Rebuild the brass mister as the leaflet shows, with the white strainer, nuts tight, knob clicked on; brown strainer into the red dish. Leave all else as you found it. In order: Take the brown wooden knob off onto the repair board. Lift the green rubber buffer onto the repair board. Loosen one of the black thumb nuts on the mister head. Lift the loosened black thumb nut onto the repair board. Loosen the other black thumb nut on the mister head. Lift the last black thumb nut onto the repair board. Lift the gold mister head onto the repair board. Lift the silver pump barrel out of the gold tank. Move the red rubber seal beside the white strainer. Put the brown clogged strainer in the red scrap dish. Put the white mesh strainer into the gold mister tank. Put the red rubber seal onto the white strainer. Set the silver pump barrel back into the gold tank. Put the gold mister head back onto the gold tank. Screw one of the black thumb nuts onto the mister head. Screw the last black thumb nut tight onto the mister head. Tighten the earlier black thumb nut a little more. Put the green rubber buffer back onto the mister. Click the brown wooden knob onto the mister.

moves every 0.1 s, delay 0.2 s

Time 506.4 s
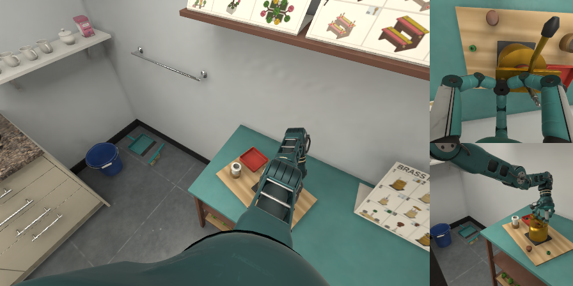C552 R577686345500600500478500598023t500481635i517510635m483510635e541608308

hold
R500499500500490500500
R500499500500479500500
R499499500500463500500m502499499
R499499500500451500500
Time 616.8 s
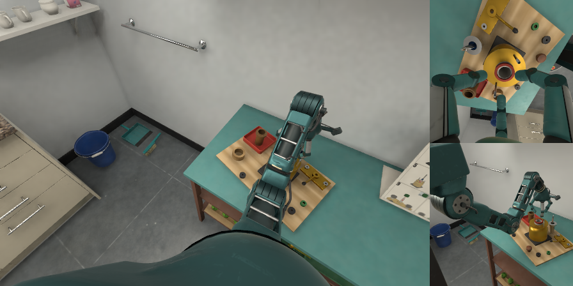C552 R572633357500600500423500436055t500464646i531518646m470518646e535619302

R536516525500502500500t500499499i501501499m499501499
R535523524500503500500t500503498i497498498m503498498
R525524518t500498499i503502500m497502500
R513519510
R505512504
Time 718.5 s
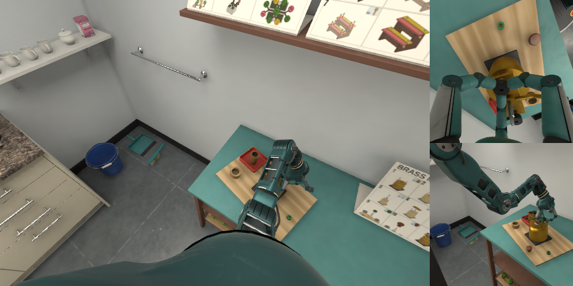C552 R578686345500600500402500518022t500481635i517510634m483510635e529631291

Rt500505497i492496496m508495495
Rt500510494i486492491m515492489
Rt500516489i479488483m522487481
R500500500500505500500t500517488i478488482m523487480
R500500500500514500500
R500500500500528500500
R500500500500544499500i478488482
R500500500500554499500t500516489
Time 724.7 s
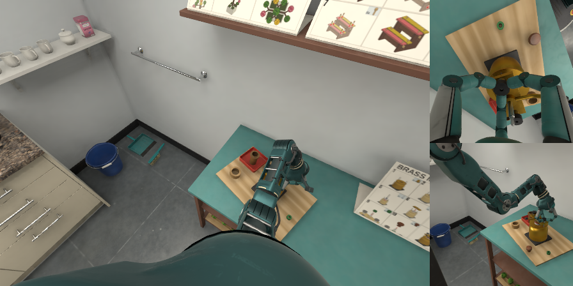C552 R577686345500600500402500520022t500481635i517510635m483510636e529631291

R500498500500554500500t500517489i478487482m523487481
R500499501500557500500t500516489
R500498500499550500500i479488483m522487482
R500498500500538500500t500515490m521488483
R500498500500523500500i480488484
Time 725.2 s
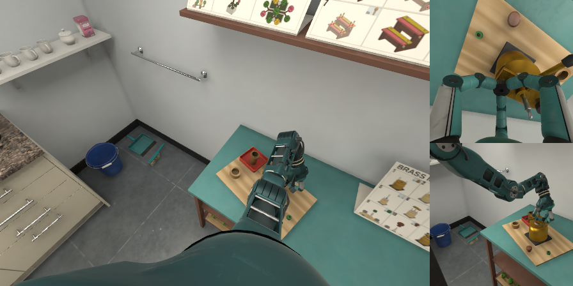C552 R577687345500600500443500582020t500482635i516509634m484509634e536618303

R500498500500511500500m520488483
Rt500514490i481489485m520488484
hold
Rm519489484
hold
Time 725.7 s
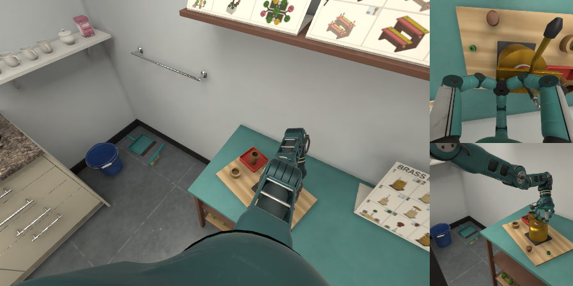C552 R577687345500600500477500597020t500482635i516509635m484509635e541607309

hold
R500498500t500513491i482489486m519489485
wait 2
Rt500507496i490494494m510494494
Rt500500499i499500500m501500500
Rt500499500i500500499m499500500
R500499500500498500500t500499499i501500499
R500499500500483500500t500499499i501500499m499500499
R500500500500467500500t500503499i497498498m503498498
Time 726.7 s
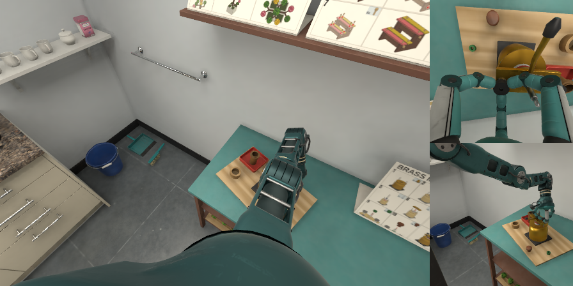C552 R577686345500600500477500597025t500479636i518510636m482510636e541607309

R499500499500458500500t500511495i486492491m514492491
R500500499500457500500t500519489i477487482m523487482
R500500499500471500500t500521485i474485477m525486477
Rt500521484i473484474m527485474
R499500500500505500500t500519485i474485476m526485476
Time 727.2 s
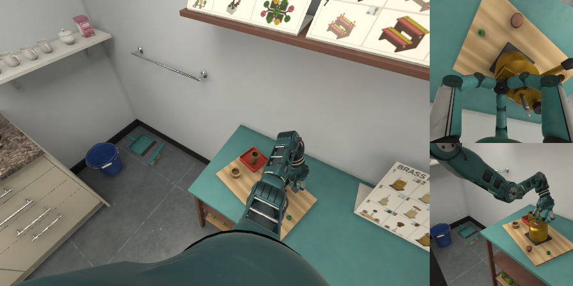C552 R578686345500600500426500567022t500481635i518510635m483510635e534622300

R499500500500517500500t500518487i475486479m524486479
R499500500500530500500t500517487i477487480m523487480
R499501500500539500500t500516488i478487481m522488481
R500501500499538500500i479488482m521488482
R500500500499529500500t500515489i479488483m521488483
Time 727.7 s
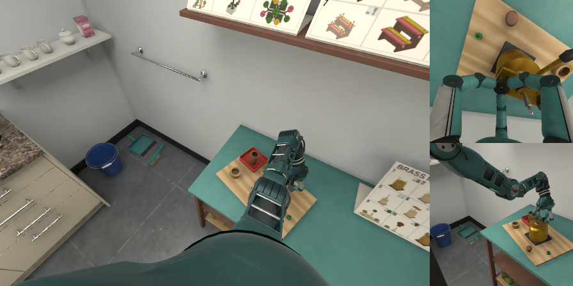C552 R577686346500600500446500584022t500481636i517510636m483510636e535619302

R500500500500517500500m521489483
Ri479489484
R500500499i480489484
Ri480489484m520489483
Rt500515490m520489484
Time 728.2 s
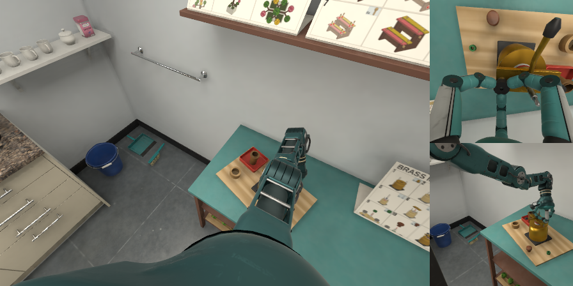C552 R577686346500600500477500597022t500481636i517510636m483510636e541608309

hold
hold
R500501499
R500502499
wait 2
Rt500512492i483491488m517491487
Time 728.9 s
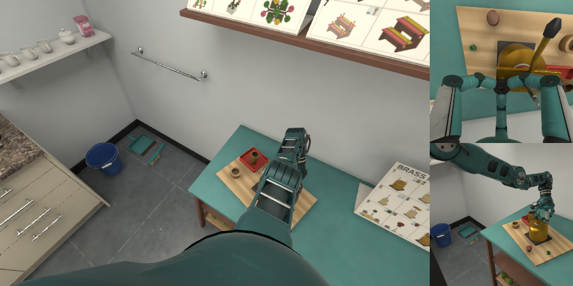C552 R578686345500600500477500597022t500481636i517510636m483510636e541608308

Rt500505497i493496496m507496496
Rt500499500i500500501m500500501
R500502500500499500500i501501500m499500500
R500502500500491500500t500498500i502501500m498501500
R500502500500480500500t500497500i502501500
R500501500500464500500t500497500i502501500m498501500
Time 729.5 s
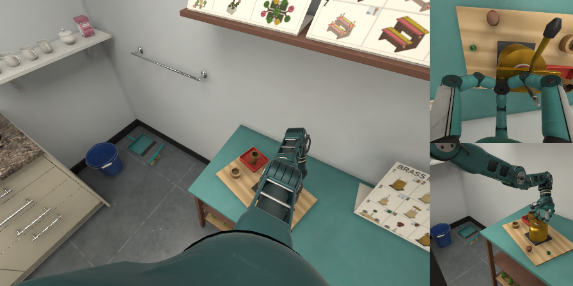C552 R578686345500600500477500597025t500480636i518511636m482510636e542608309

R499500500500451500500m498501500
R499500499500445500500
R499500499500445500500t500503500i498499500m502499500
R500500499500456499500t500505500i496498500m504498500
R500500500500470499500
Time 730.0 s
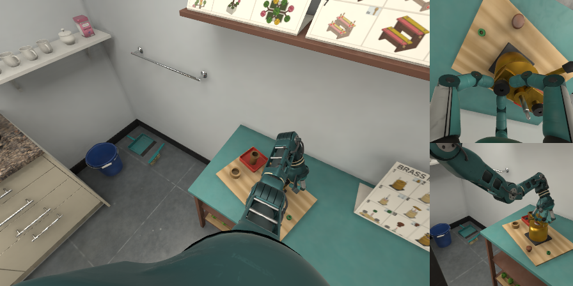C552 R578686345499600500421499561031t500477636i521512636m480512636e533624298

R500500500500485500500t500501500i496498500m499500500
R500500500500497500500t500502498i495497497m506497496
R499501500501509500500t500512492i484491487m518490486
R499500500501520500500t500518487i476486478m526485477
R500499500500536500500t500520485i474485475m527484474
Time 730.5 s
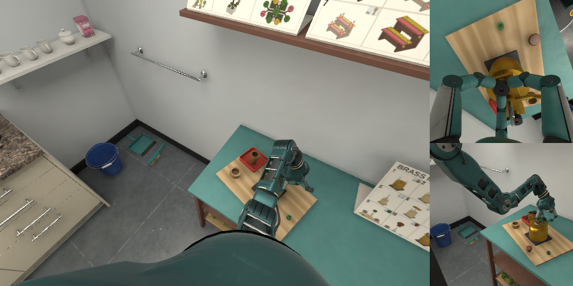C552 R577686345500600499402500519025t500480636i518510636m481511636e529631291

R500499500499549500500t500518487i477487480m525486479
R500499500500556500500t500517489i478487482m523487481
R500498500500556500500
R500498500499546500500t500516489i479488483m522487482
R501499500499532500500m521487483
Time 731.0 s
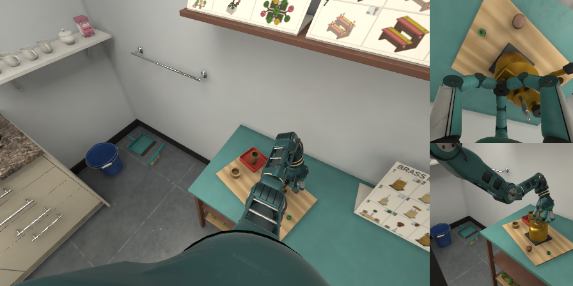C552 R577687345500600500434500575020t500482635i516509634m484509634e534621301

R500499499500518500500t500515489i480489484m520488484
Rt500514490i481489485m519488485
hold
R501499500i482489486m519488485
Ri482490486
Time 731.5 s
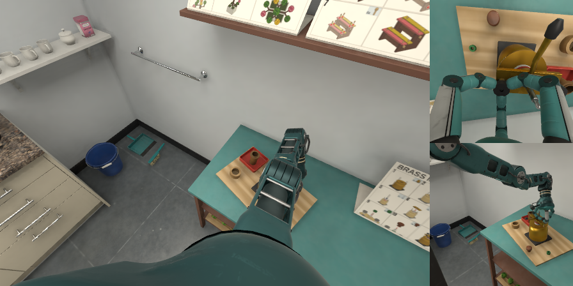C552 R577687345500600500476500597021t500482635i516509635m483510635e541608309

hold
Rt500510493i486492490m515491490
Rt500503498i494497497m506497497
Rt500499500i499500500m500500501
Rt500499500i499500500m499500500
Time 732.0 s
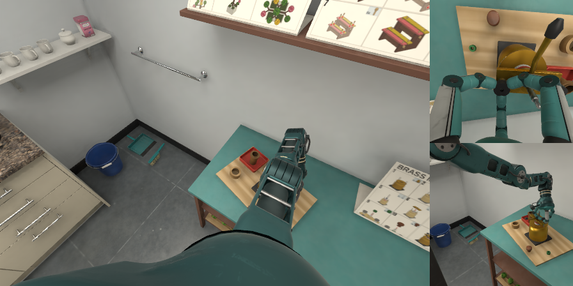C552 R578687345500600500476500597022t500482635i517510635m483510635e542607309

R500500500500499500500t500498499i500500499m499501499
R500500500500491500500t500498499i501500499m499501499
R500500500500480500500t500498500m498501500
R499501500500465500500i501500499m499501500
R499501499500451500500t500499500
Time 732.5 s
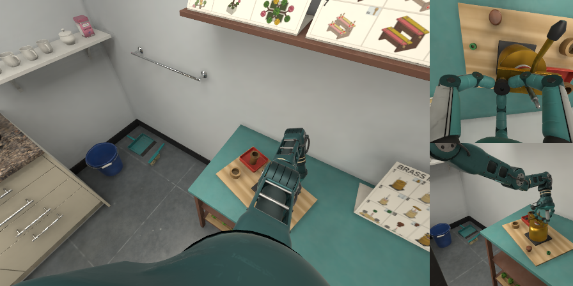C552 R578686345500600500469500595027t500478635i519511636m481511636e541609308

R499500499500444500500
R500500499500445500500t500503501i499499501m502499501
R500500499500456500500t500504502i497498502m503498501
R500500499500470499500t500504501i497498501m504498500
R500500500500485499500t500499500i496498500m500500499
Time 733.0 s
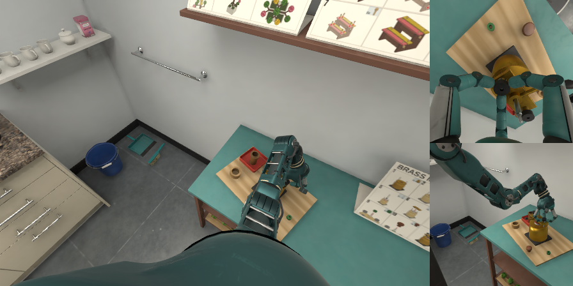C552 R578686345499600500407500537027t500479636i519511636m481511636e531627295

R499501500500497500500t500507495i489494492m512493492
R499501500500509500500t500516488i479488482m522487481
R500500500500521500500t500517488i479488481m522487481
R500499500500537500500t500514491i482489486m519489485
R500499500500550500500t500515490i480489484m521488483
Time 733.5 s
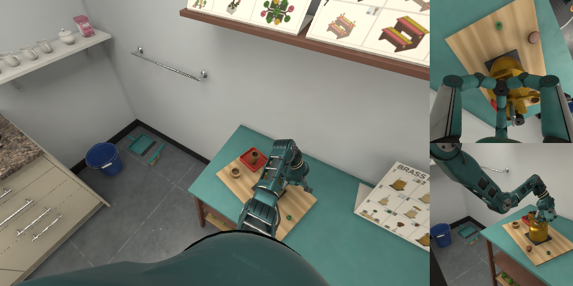C552 R577687345500600500404500526021t500481635i516509635m483510635e529631291

R500499501500556500500t500515489i479488482m523487481
R500499500500555500500
R500499500500545500500i479488483m522487482
R500499500499532500500t500514490i480488484m521488483
R500499500500517500500t500514491i481489485m520488484
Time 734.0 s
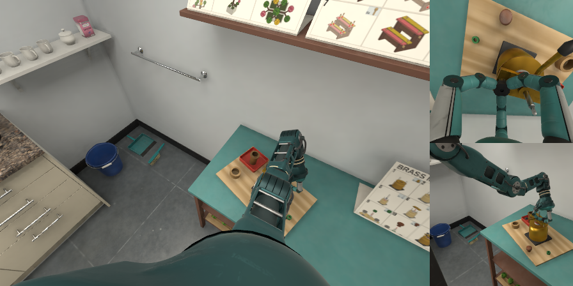C552 R577687345500600501458500591020t500483635i516509635m483510635e537617304

Rt500514491m520489485
hold
Ri481489485
hold
hold
Rt500506496i489494494m511494494
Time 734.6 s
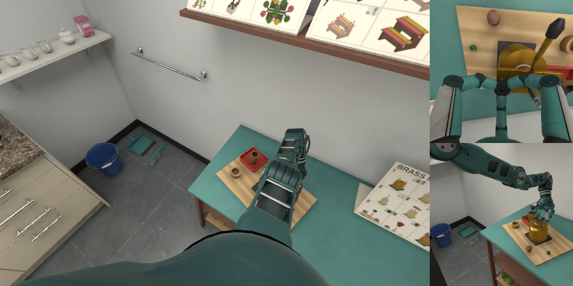C552 R577687345500600500476500597021t500483635i517510635m483510635e541608308

Rt500499500i499499500m501500500
Ri499500500m499500500
R499500500499498500500t500499500i500500499
R500500501499484500500t500499499i501500499m499500499
R500500501500469500500t500501500i498499499m502499499
R499500500500460500500t500511494i486492491m513492491
R499500499500457500500t500519488i476486481m523487481
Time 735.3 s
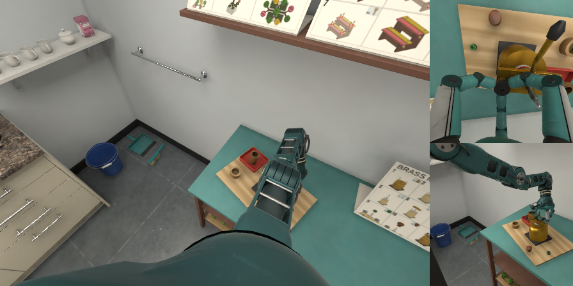C552 R578686345500600500468500595026t500480635i519511636m482511636e540610308

R500500499500469500500t500522484i473484475m527485475
Ri474485477m526485476
R499499500500504499500t500518486i476486479m525485478
R499499500500516499500t500517487i477487481m523486480
R499499500500529500500t500516488i478487482m523487481
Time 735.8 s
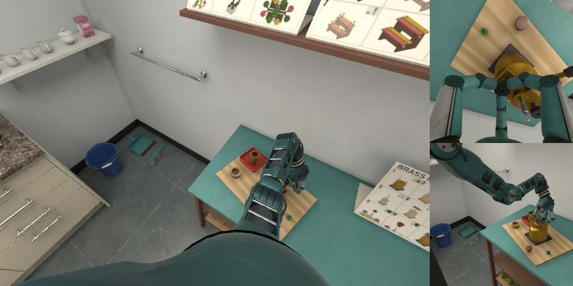C552 R577687345500600500423500564020t500483635i517510634m483510634e533624299

R499499501501539500500t500515489i478488483m522488483
R500499501500537500500t500514490i479488485m521488484
R500499500500529500500i480489485
R500499500500518500500t500514490i481489486m520489485
hold
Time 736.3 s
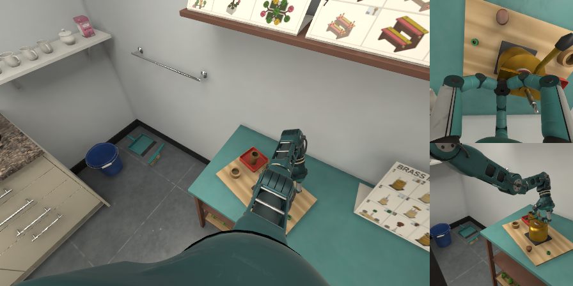C552 R578687345500600500463500593020t500483635i517510634m483510634e539613306

Rt500513491
Ri480489486m519489485
Rt500510493i483491489m517491488
Rt500504497i492496496m508496496
Rt500499500i499500500m501500500
Ri499500500m499500500
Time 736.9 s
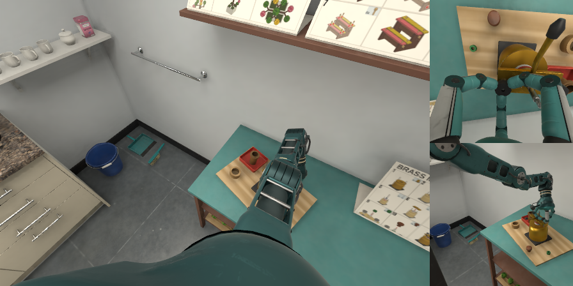C552 R578686345500600500477500597021t500484635i518510635m483510635e541608308

Rt500499500i500500499m499501500
R499500501t500499499i501501499m499501499
Rt500496499i503502499m497502499
R500498501500489500500t500493500i504503500m495503500
R500496500500474500500t500492501i503502501m496502501
R499495499500465500500t500496501i501500501m498501501
